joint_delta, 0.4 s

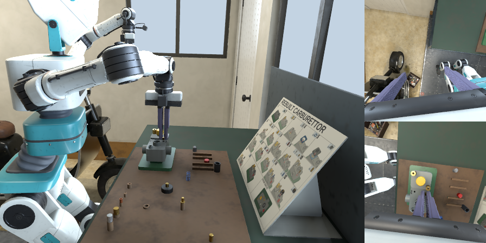R joints 112 35 -105 104 -73 84 -8, 435 -141 112, -1 0 -100, 96 -29 -1, 7. L joints 169 66 -136 98 -59 115 -153, 336 414 318, 0 0 -100, 0 -100 0, 128. Torso joints 298. Base. Camera 293 -1062 455, 21 93 -29, 98 -22 2

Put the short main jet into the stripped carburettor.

R494504497507491492505497 B500500500
